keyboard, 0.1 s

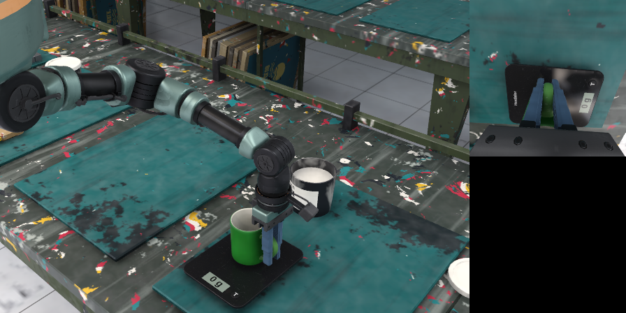R 66 780 843, 0 100 -1, -69 0 -72, 14. Camera 1651, -1 54 84, 100 1 0

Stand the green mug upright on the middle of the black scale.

> f2 x14
